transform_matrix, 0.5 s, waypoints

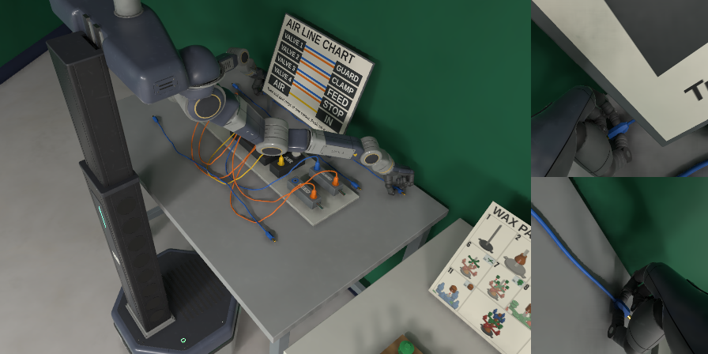R 651 -466 849, 0 -42 -91, 100 1 0, 2, tips 18 35 105, 18 59 107, 7 43 65, -10 41 58, -21 40 53. L 638 254 848, 0 0 -100, -100 -2 0, 3, tips 18 -34 106, 19 -59 108, 7 -44 65, -10 -40 58, -21 -40 52. Base. Camera -377 -1048 1980, 45 56 -70, 79 -61 1
right matrix: -0.009 1.000 0.004 0.651 0.908 0.010 -0.419 -0.466 -0.420 0.000 -0.908 0.849; gripper: 0.002; thumb: 0.018 0.035 0.105; index: 0.018 0.059 0.107; middle: 0.007 0.043 0.065; ring: -0.010 0.041 0.058; little: -0.021 0.040 0.053
left matrix: 0.017 -1.000 0.002 0.638 -1.000 -0.017 -0.003 0.254 0.003 -0.002 -1.000 0.848; gripper: 0.003; thumb: 0.018 -0.034 0.106; index: 0.019 -0.059 0.108; middle: 0.007 -0.044 0.065; ring: -0.010 -0.040 0.058; little: -0.021 -0.040 0.052
base: 0.000 0.000 0.000

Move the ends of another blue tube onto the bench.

right matrix: -0.012 1.000 0.001 0.650 0.908 0.011 -0.420 -0.466 -0.420 -0.004 -0.908 0.884; thumb: 0.018 0.033 0.105; index: 0.018 0.057 0.106; middle: 0.007 0.044 0.066; ring: -0.010 0.042 0.058; little: -0.021 0.041 0.053
left matrix: 0.017 -1.000 0.003 0.639 -1.000 -0.017 -0.002 0.254 0.002 -0.003 -1.000 0.885; gripper: 0.000; thumb: 0.018 -0.035 0.106; index: 0.019 -0.056 0.107; middle: 0.007 -0.044 0.066; ring: -0.011 -0.042 0.058; little: -0.021 -0.041 0.053
